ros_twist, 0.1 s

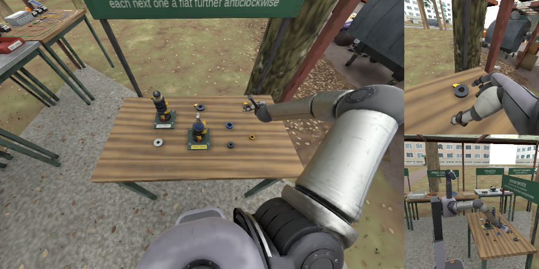R 588 -374 96, 61 28 -74, 41 -91 -1, 50, tips 12 -3 104, 12 81 105, 5 37 62, -8 34 55. Base. Head -11 57. Camera 120 -16 627, 54 -10 -84, -19 -98 0

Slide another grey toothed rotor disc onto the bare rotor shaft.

twist: {linear: {x: 0.089, y: -0.142, z: -0.099}, angular: {x: 0.02, y: -0.06, z: -0.08}}
gripper: {position: 0.049}
thumb: {thumb_x: 0.000, thumb_y: 0.000, thumb_z: 0.000}
index: {index_x: 0.000, index_y: 0.000, index_z: 0.000}
middle: {middle_x: 0.000, middle_y: 0.000, middle_z: 0.000}
ring: {ring_x: 0.000, ring_y: 0.000, ring_z: 0.000}
cmd_vel: {linear: {x: 0.000, y: 0.000}, angular: {z: 0.00}}
head: {pan: 0.00, tilt: 0.00}
